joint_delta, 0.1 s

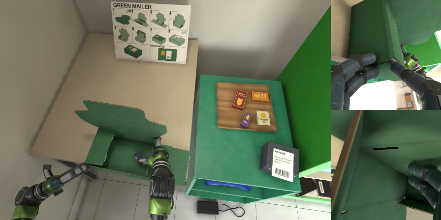R joints -2 3 93 20 -23 -145, 661 -100 34, 54 63 -56, -83 50 -25, 76, tips 0 -52 145, 12 41 145, -12 42 146. L joints 16 -6 86 118 -87 49, 531 122 71, 67 -73 -16, -21 -39 90, 19, tips 0 16 143, 12 -23 146, -12 -17 145. Torso joints 511. Base. Camera 391 -256 859, 49 9 -87, 12 -99 -4

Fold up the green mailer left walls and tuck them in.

R493498472504537470498t500504501i500502502m500500500 L482473566491592558514t500510502i500500500m500493501 T499 B500500500
